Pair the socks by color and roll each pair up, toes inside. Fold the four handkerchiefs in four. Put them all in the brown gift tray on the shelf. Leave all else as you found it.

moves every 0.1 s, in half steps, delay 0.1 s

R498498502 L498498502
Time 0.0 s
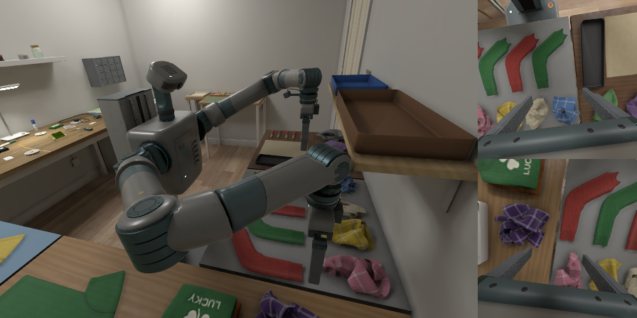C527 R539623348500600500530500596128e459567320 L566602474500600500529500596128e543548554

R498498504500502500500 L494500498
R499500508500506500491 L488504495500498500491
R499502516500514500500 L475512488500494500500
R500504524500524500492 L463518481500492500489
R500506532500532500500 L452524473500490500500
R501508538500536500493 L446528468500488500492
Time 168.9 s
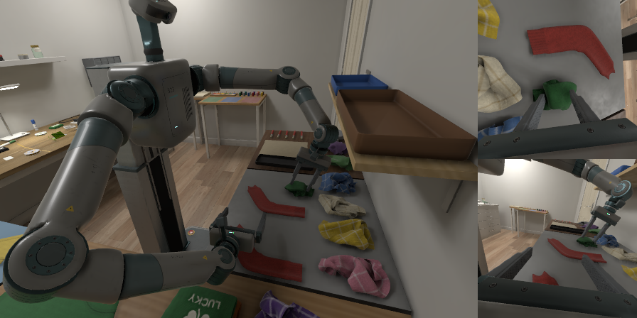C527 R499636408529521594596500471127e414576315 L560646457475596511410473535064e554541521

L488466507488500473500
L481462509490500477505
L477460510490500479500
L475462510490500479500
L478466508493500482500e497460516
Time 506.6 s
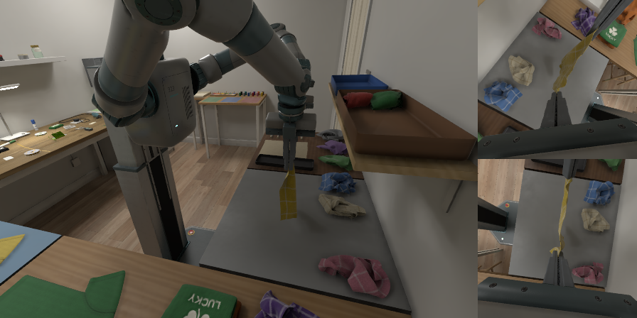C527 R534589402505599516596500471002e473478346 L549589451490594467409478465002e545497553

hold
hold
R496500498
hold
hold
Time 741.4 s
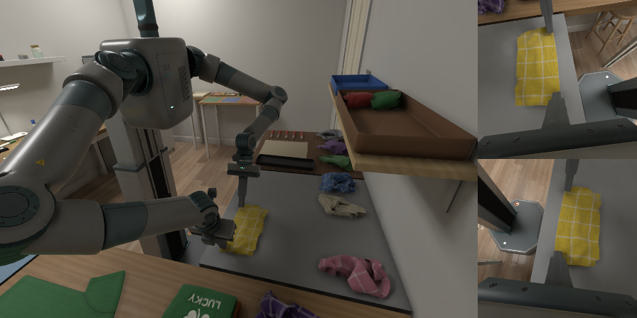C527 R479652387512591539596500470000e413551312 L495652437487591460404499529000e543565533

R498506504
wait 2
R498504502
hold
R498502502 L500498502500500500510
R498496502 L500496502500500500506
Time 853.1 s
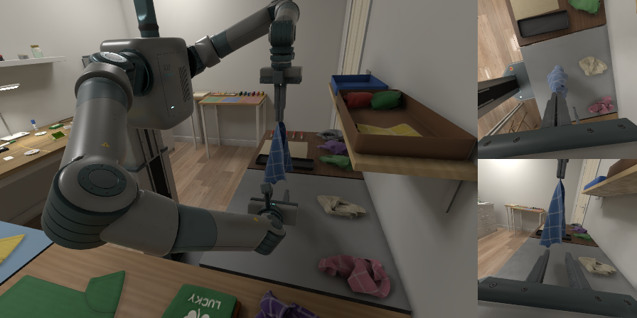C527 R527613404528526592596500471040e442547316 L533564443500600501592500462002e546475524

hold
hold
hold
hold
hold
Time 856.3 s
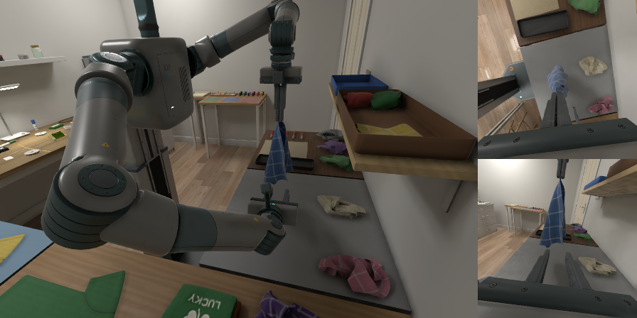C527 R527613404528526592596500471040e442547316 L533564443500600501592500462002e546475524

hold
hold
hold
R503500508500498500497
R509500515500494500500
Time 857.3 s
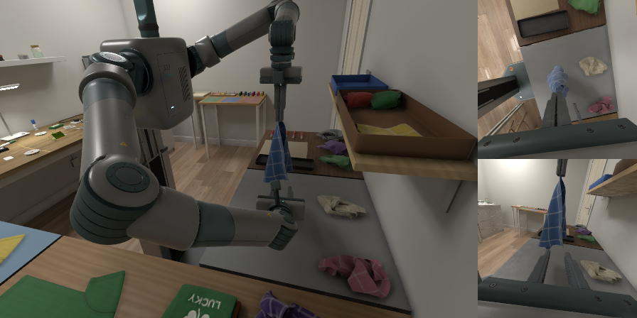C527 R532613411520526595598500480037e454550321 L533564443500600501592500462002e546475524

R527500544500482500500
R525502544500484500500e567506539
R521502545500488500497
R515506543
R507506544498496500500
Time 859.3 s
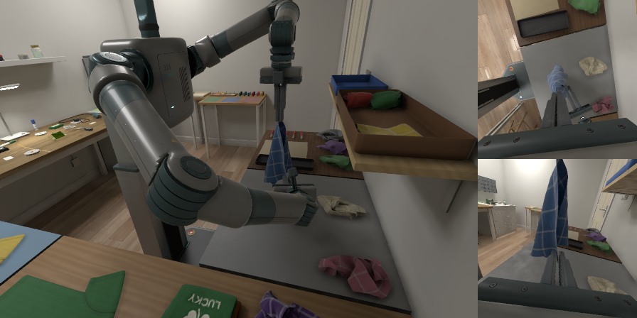C527 R539617431507526596600500493008e470555332 L533564443500600501592500462002e546475524

hold
hold
hold
R498498502500500500495
hold
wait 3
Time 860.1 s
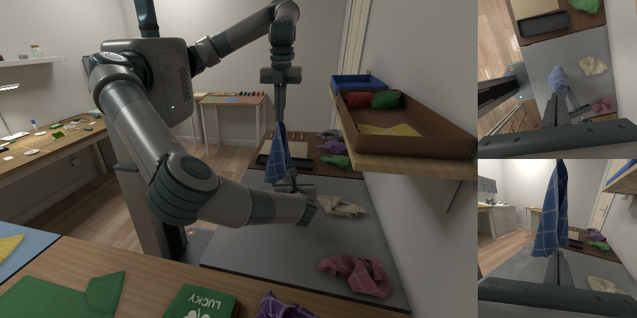C527 R539617431507525596600500493002e470555332 L533564443500600501592500462002e546475524

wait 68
R496494494498502500500 L496500502498502498500
R489490487496504500500 L494500500496504500500
R480480473494506500500e476468472 L492500499494510500500
R471472462492508501500 L488500495494514500500
R464466450490510501500 L486500495492520501500
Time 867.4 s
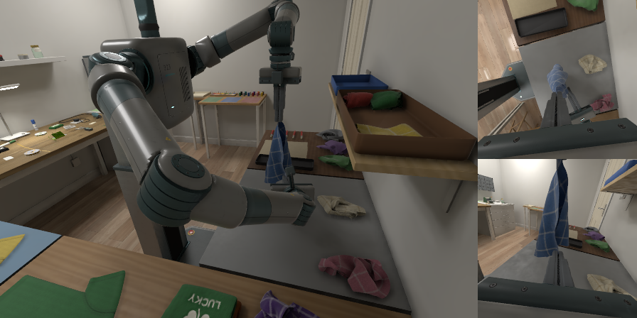C527 R537615428509528596600500490002e468552330 L532564443500600498591500458002e546476525

R460464445488510503500 L483502493490522501500
R458466443484512503500 L481504493490522501500
R460466443482512503500 L481506493490522501500
R460468441478514504500e447424460 L481508493490522501500
R460470441476514506500 L481510491488524501500
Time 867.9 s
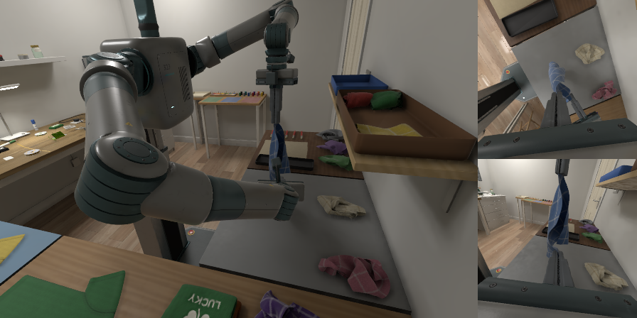C527 R528607413518540590598500480002e452536317 L529566440498600491582496443002e548479527

R458472443474512506500 L481512493488524501500
R458472447473510508500 L483514493490524501500
R460472451469508508500 L483516493490522501500
R461470455465506511500e477406492 L483518493490522499500
R463472457465504511500e484410497 L481520493490520499500
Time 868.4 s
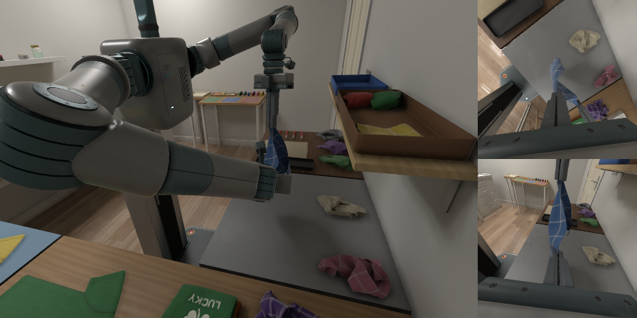C527 R519601401523560577596500472002e442516311 L525569438496599484570492429002e549484529

R463472461463502513500e490416503 L481520493490518499500
R465474462463502513500e492418505 L483522493490518499500
R466474468463500513500e501424510 L483526493490516501500
R468474470463500513500e505430512 L484526495490514501500
R468476474463500513500e509438513 L483528493490514499500
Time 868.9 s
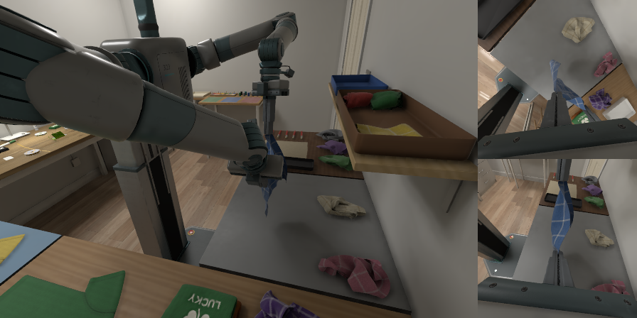C527 R512596393518580557596500471002e440498312 L522575436493597477560486421002e551490530

R468476474463500513500e513450515 L485530493490512499500
R468478476463500513500e515456515 L485530493490512499500
R468478478463500513500e519464515 L483534493490512499500
R471480482463500511500e525470516 L483536493490512499500
R471480484465500511500e527476514 L484536495490510499500
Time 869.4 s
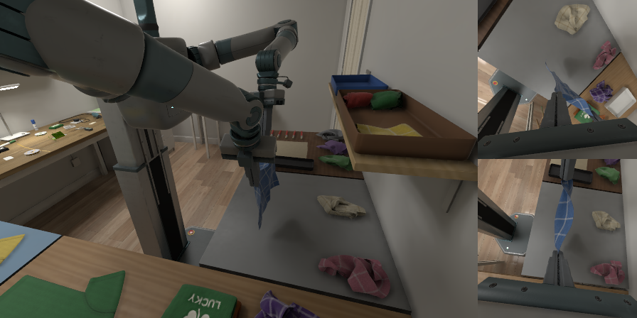C527 R506591387511593535595500470002e441490314 L519581434492596472553480418002e552495531

R473482484469500510500e529486514 L486534495492508501500
R479484489474500508500e525492510 L488526497494506500500
R483490493482500505500e521498509 L492520497496504500500
R490494497490500503500e515498507
Re508500503 L496502502498502498500
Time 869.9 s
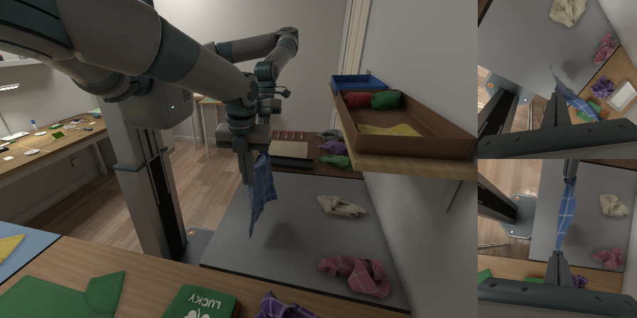C527 R501588384505599515595500470002e445486317 L516588432490594467549476416002e553502531

hold
hold
hold
hold
hold
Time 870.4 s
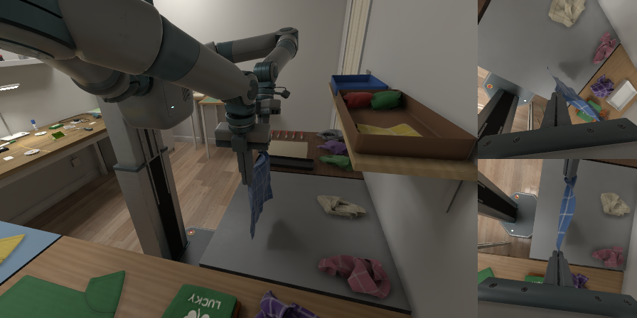C527 R501588384505599515596500470002e446486317 L516588433491594467548475416002e553502531

hold
hold
hold
hold
hold
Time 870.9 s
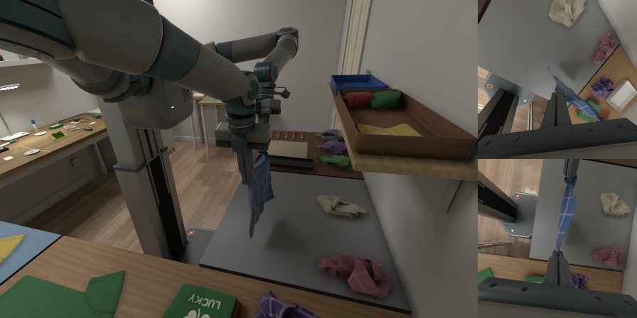C527 R501588384505599515596500470002e446486317 L516588433491594467548475416002e553502531

hold
R500506502e508512499 L500506502
R500516502e510524497 L502516502500500502500
R506532500e514544493 L506530502
R512544497e515558491 L512542499
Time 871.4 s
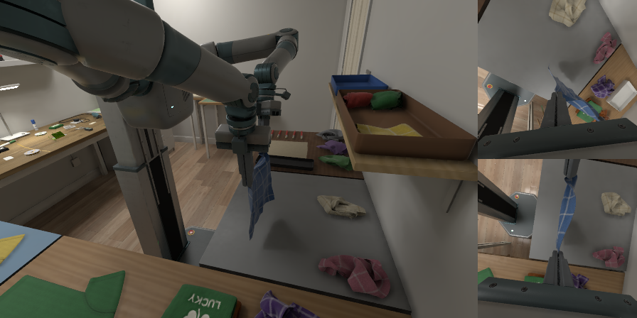C527 R501590384505599515596500470002e446488317 L517590433490594467548476416002e554503531

R522552492e520566493 L522548496
R529554492500500500500e522566494 L530552494
R535552489e524562498 L535550491
R539548489e528550504 L539550491
R541546489e533536508 L541548489
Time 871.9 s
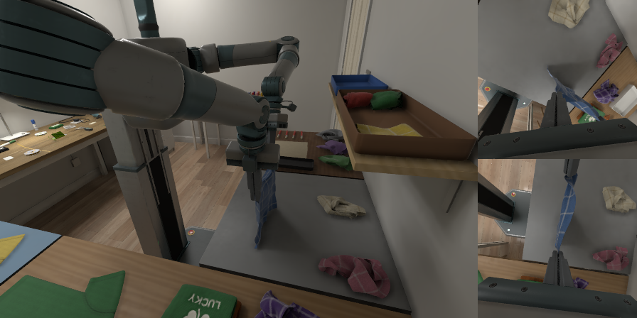C527 R508603381504599515596501470002e451503315 L524602431490594467548476416002e554513530

R541548489 L541548489
R541548489 L541548489
R541548489 L541548489
R543546489 L543546489
R545544489 L543546489e499528484
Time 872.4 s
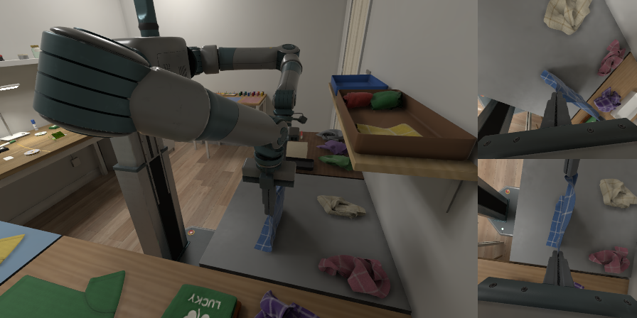C527 R518614378504599515596501471002e458509318 L533613428489594467548476416002e554520528

R545544487 L547544489e499526482
R547540487e541522519 L547540487e499526480
R549538484 L549538486e497536484
R551536486 L549538486e497534480
R549536486 L549538486e496534478
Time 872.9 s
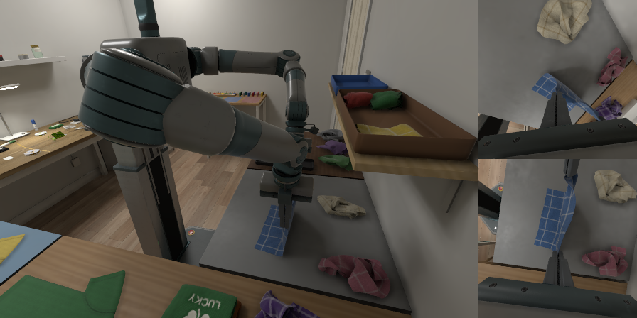C527 R528623375504599515596501471002e464513321 L543622425489594467548476416002e554525526

R547532489 L547534487e495534482
R537526489 L537524491e495530486
R526518494 L526516494e497520486
R512508497
L504502500
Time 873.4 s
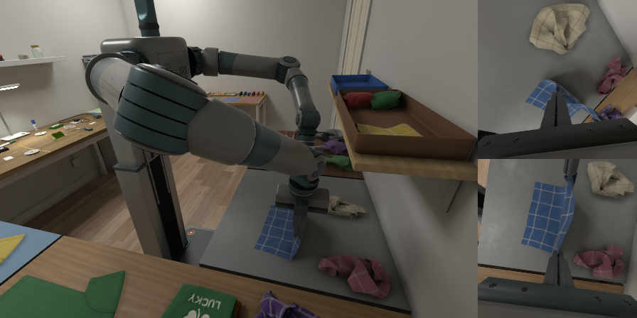C527 R537630373504599515596501471002e471519325 L552629422490594467548476416002e553531522

hold
hold
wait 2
R492498505 L492498505
R483498509 L485498509
R469498514 L471498516
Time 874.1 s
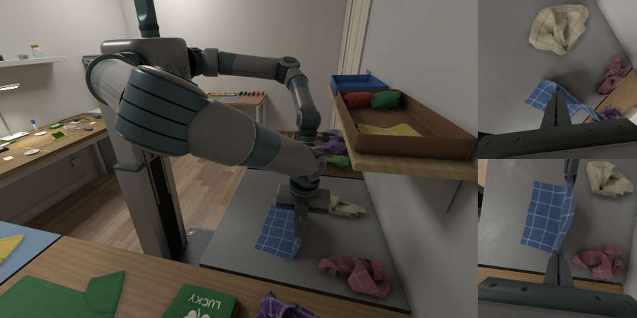C527 R536630373504599515596500470002e471519324 L552629422490594467548476416002e553531523

R457498521 L461500521500502500500
R452504524 L454506523
R450510526 L452512524
R450518524 L454520523
R452524524e494510496 L455524521
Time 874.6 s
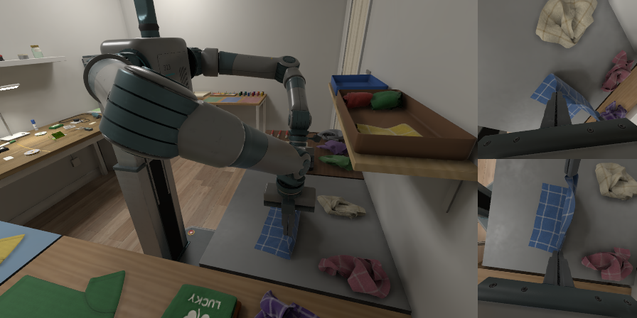C527 R527631377505599515596500470002e467519322 L543630426490594467548476416002e553532526

R456528523e494516496 L457530521
R457532521e494530498 L459536521
R459538519e486546495 L461540519
R463542519e488548497 L465542517
R467544516 L467544516
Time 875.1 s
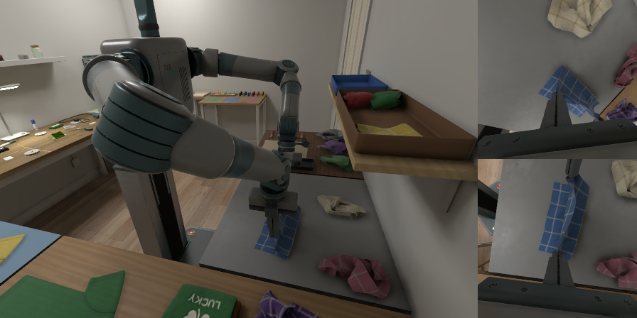C527 R518638381504599515596500470002e464526321 L534638430489594467548476416002e552537527

R469546516 L471546516
R473546514 L475548514e492534497
R475546514 L479546512e491532493
R483536509 L484538507
R488526505 L488526507
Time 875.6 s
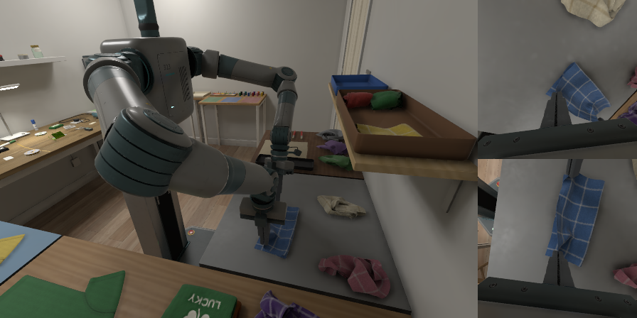C527 R512649384504599515596500471002e464533322 L529649433489594467548476415002e551544527

R496512502 L494514504
R498504502
hold
hold
R496498502500500500506 L498496504500500500510
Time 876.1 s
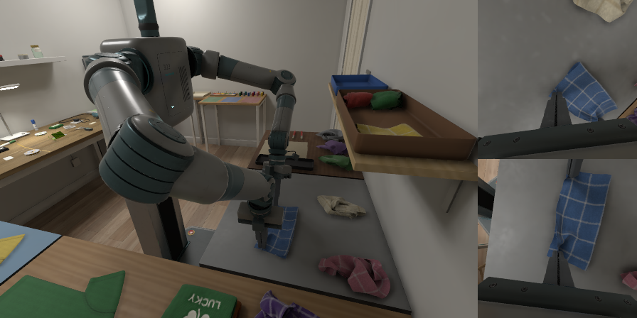C527 R511652384504599515596500471002e464534322 L528652433489594467548476415002e550546528

R494498504500500500515 L496496506500500500515
R490498505 L495494508
R486498507500500500513 L493494513500500500511
R482498507 L491494515
R480496507500500500508 L491494517500500500508
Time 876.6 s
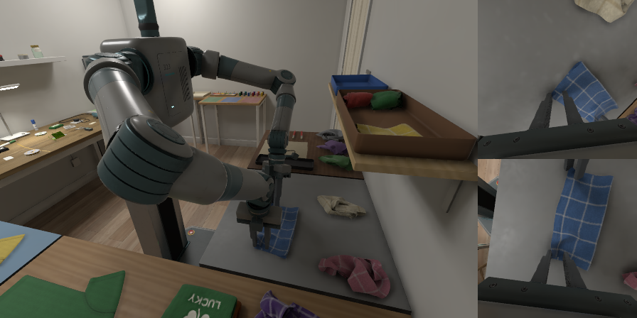C527 R509652385504599515596500471030e463535321 L527651434489594467548476415028e550546529

R482492507 L491490515
R486486505 L493484513
R490474505 L493472511
R492462503 L494464506e506476504
R498458500 L498462498500504498500e508470495
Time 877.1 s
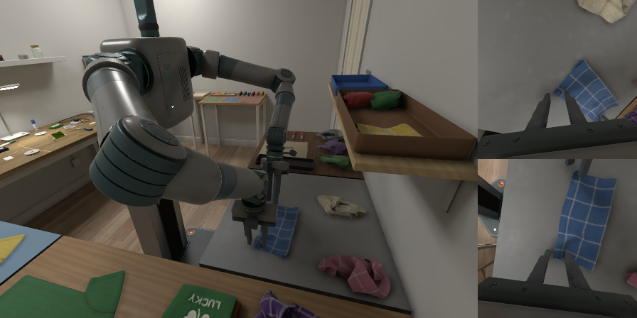C527 R506649386504599515596500471038e460533320 L526648437489594467548476415036e551543532

R504462498502500500493 L501466486498508496494e507472483
R516476493506500498500 L506476468496518494500
R527486488510500497495 L508486449493526490495
R533494486512500495500e496490496 L513494435493532488500
R535496483512500495495e498494498 L515496429493534486495
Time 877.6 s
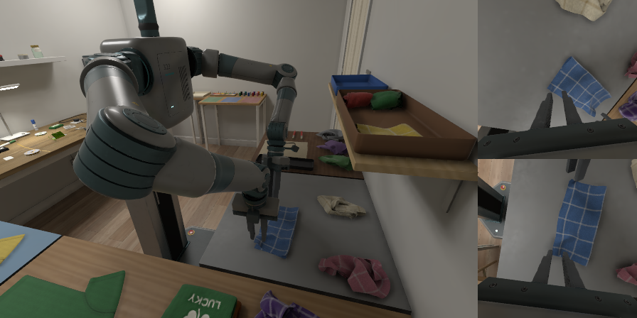C527 R509643384506598519596500470026e458529318 L527642431490594466537472411025e552539525

R535498483512500495500 L515498429491534487500
R537496485512500495494 L513496429491534487495
R537496487512500495500 L513496429491534487500e491498436
R537496487512500495495 L515496429491536487495e491494434
R535498485512500495500 L515496429491536487500
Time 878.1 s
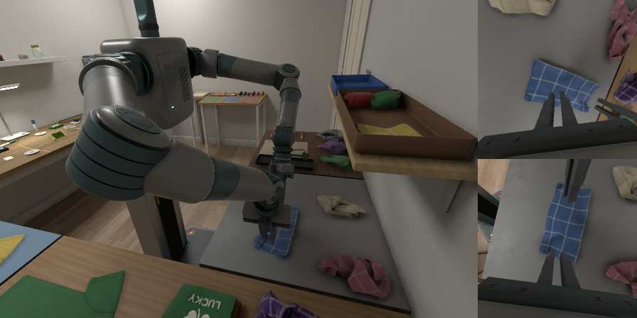C527 R518643380509596528596500471009e457530318 L531642414489593464509465407009e551538510

R535498483512500497500 L515496429491534487500
R535496483512500497500 L515494429491534487500
R535494485512502495491 L513496433491532489491
R527496490510502495500 L510498445491528491500
R520498493 L507498459493520492500
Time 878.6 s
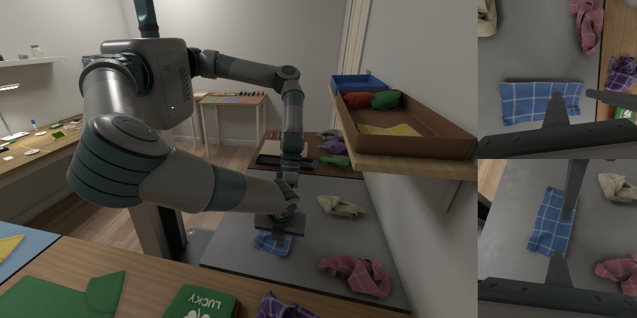C527 R526642376511592537595500470000e456533317 L534642398488591461481459411000e548540499

R510498497504500498500 L504496478496512494500
hold
hold
hold
R500502504 L498504498
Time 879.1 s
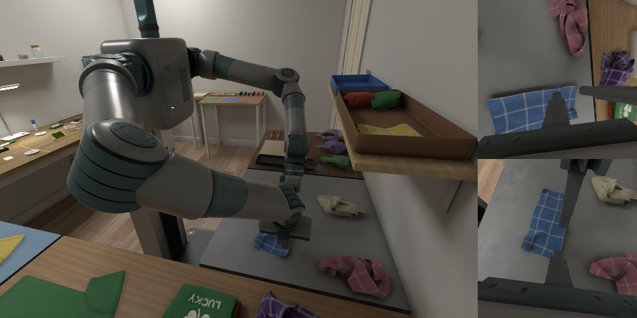C527 R528642375512591539595500470000e456534318 L535641394487591460473458413000e547540497

R502508506 L499508492
R507518508 L499518480
R511524507 L500522474
R511532507498500500500e529516518 L498528474
R509532507e527520518 L499530480
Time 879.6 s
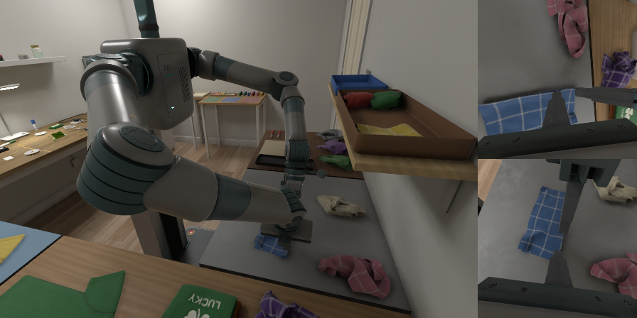C527 R530647376512591539595500470000e458536319 L535646389487591460473458413000e544545492

R502530504e519520515 L499528490
R500522504 L500522498
R500512502500500500500 L498512500
hold
hold
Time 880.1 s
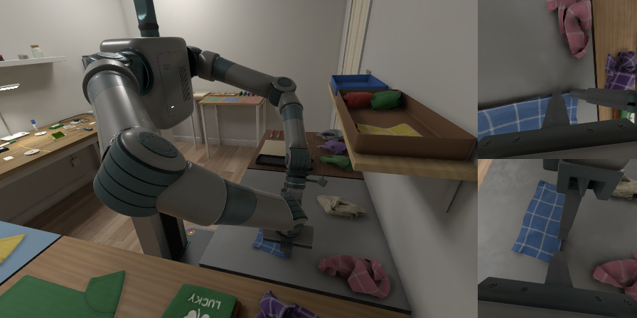C527 R530652377512591539595500470000e461539321 L535650388487591460473458413000e542548490

hold
R498498502
R498500504
R498504504
R498506506
R498508506
hold
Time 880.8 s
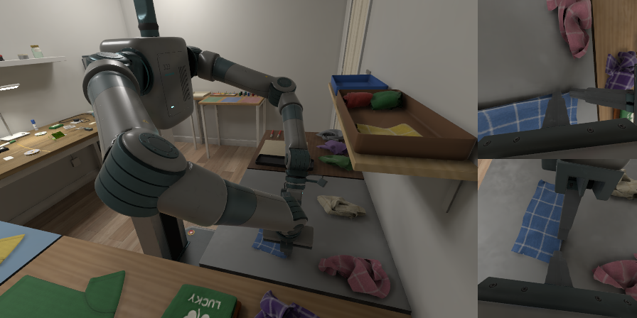C527 R531652377512591539595500470000e461539321 L535650388488591460473458413000e542548490

hold
hold
L500502504
L503504508
R498506502 L505506518
L510506527
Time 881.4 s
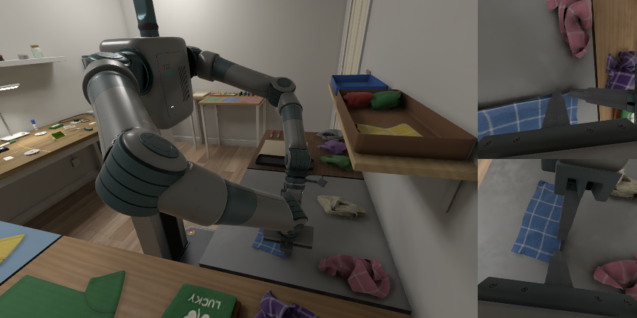C527 R531652377512591539595500470000e461539321 L536651388488591460473458413000e542549491

L513504539498500500500
L517502547
L520500553
L520498555
L520498555
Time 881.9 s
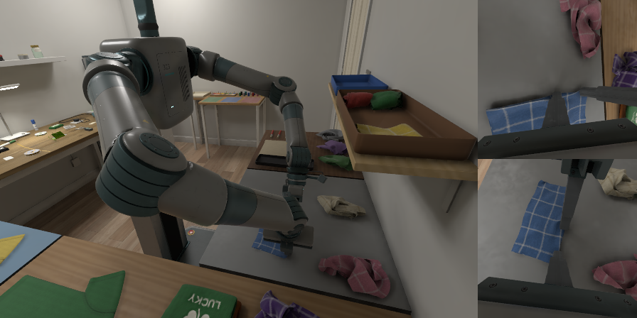C527 R531652377512591539595500470000e461539321 L539652397488590459473457414000e546549500

L520498555e515490543
L520498555
L522498555
L522498555
L520498555
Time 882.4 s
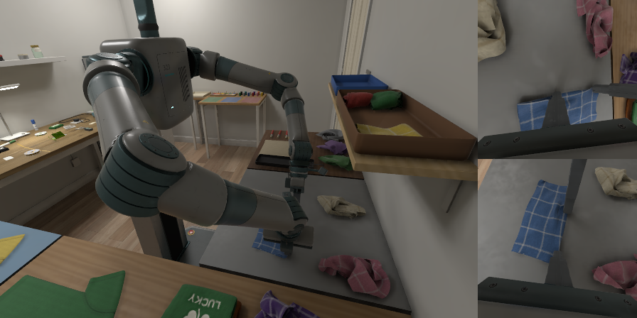C527 R531652377512591539595500470000e461540321 L544652409488590459473457414000e549546511

L520498555
L518500555
L520500555
L520500553
L517498547
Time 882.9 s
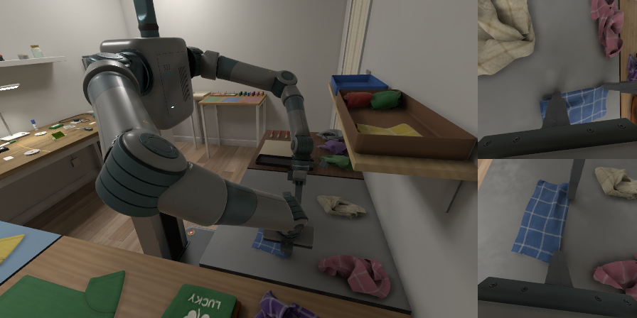C527 R531652377512591539595500470000e461540321 L549652421488590459473457414000e550546522

L513498535
L508498522
L501500510
hold
hold
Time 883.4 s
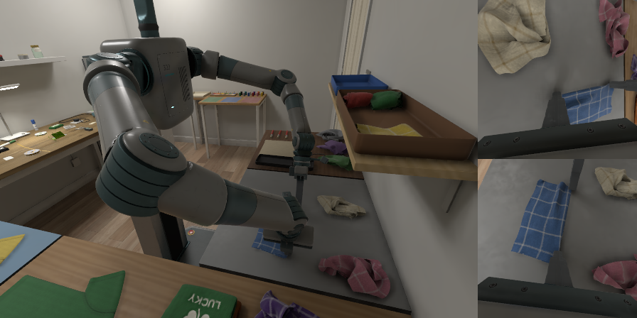C527 R531652377512591539595500470000e461540321 L551652427487590459473457414000e551545526

hold
R496500502 L498496502
R496492502 L498492502502500498510
R496480500 L498486502504502498507
R494466500500498496510 L498482506506502498500
R486460505503496490507 L498474502504502498504
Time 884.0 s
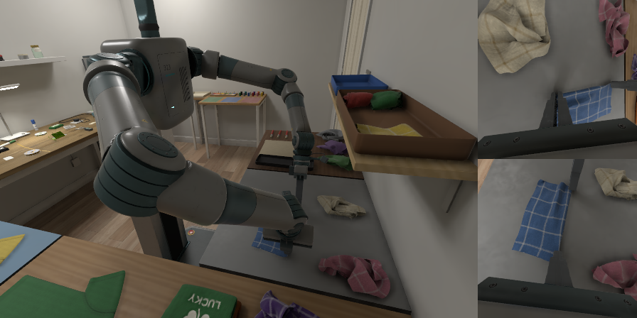C527 R530650377512591539596500471010e460538320 L551651427488591461472459413004e551543525

R477462512507494481500 L496472504506504496506
R465472519512492475504 L494474502506506496500e505472484
R460478525514490469505 L494476498506510494504
R456482527516488465500 L490480495506516494500
R454482529515488463503 L485486491507524491505
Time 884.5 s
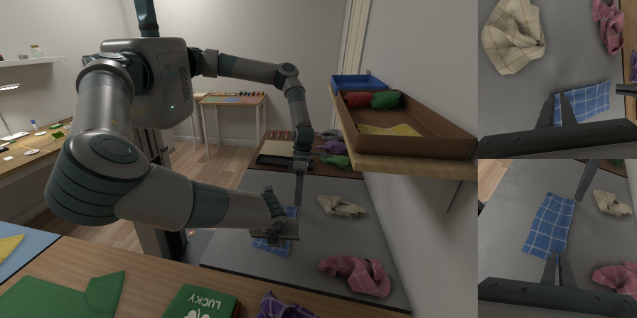C527 R523644380526584547596483476008e445538314 L550645426489593465466464413014e552537522

R452482530513490461500 L483490489507530489500
R450482532511490461503 L483494487507532487505
R448484534507490459500 L481494487507534487500
R446486534505490460504 L481494487507534487506
R450486532501494464500 L483494487507530489500
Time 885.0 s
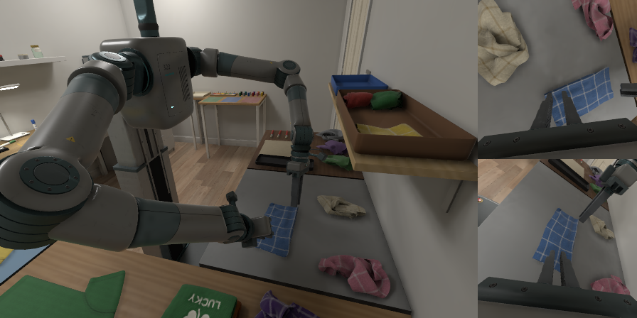C527 R513641387545569556588457482018e426542311 L546644423490596473443472423030e552534514

R454488529500496468500 L485496489505526490500
R460490531500496472503e454522501 L487496491505522492505
R466494531500496478500e442538506 L490496495504518494500
R472494526499498482500e437546511 L492496495504514494500
R473496520497498484500e441542512 L494496496502512496500
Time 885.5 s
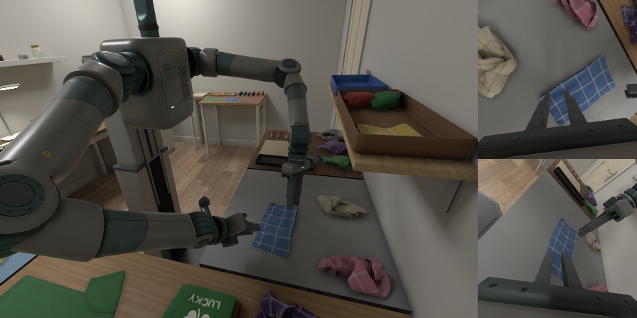C527 R504639391557559558578440484021e413547311 L544643421492597479429479432035e551533508

R475496518497500484500e445538514 L494496496502512496500
R475498518499500486500e451534514 L494496498502512496500
R477498518499500486505 L492496497502512496505
R477498518497500486500 L492498497504512496500
R475498518495500484500 L492498495504512496500
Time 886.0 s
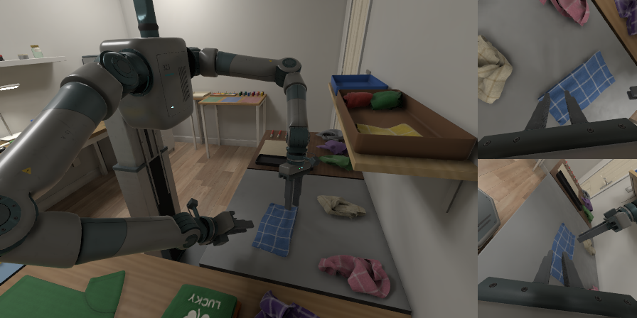C527 R499639394563553557571431486026e401555314 L543643420493598481423483439040e551532505

R473500518495500484500 L492496495504514496500
R471502518497500484500 L492496495502514496500
R471502518497502484504 L492496495502514496504
R469502520495502482500 L489500493502514496500
R466504523495504482500 L487500489502518496500
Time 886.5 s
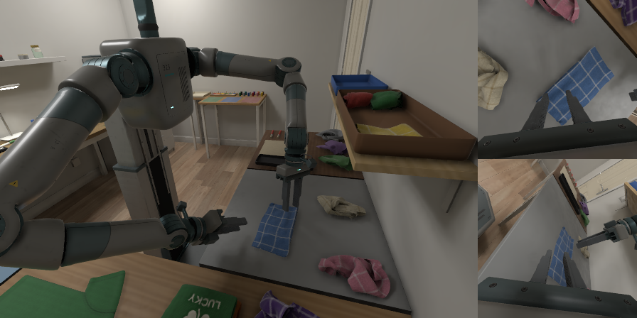C527 R494639397568548555564424488030e390561319 L541643418494598484417486446044e550531502

R464504523493506480500 L485500485502518496500
R464506523493506480504 L485500483504520496504
R458510525490510479500 L482500479504524496500
R452514530488514477500 L480500475504528496500
R444520534486518475504 L476502470504532496504
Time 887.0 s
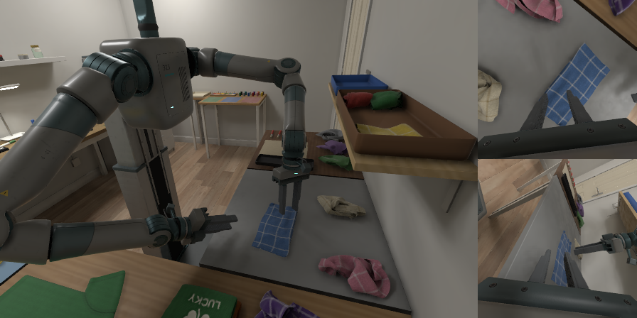C527 R485642403578539548549414490034e366574335 L538643413495599487408490462048e548532494

R440524534484524475500e378554641 L474502468504536496500
R438528536484528477504e385546655 L471502464506540496504
R440530534483532481500e393538664 L471502464506540494500
R444530532481534485500e406530671 L471504462506540494504
R444536532481536491504e420522672 L473504464506540494500
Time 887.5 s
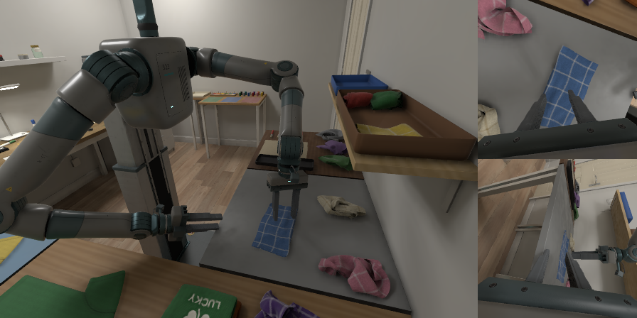C527 R473646409593527525530405493039e342584369 L532644405496600493401495490060e543533483

R439546538482534497508e434514665 L471504462506540496504
R431556543486530505500e448506646 L471502462506540496500
R429564543491524513500e460496617 L469502462504540494503
R461522521492520505500e478496584 L469498462504542494500
R485512511494512502500e490498555 L475504466504538494503
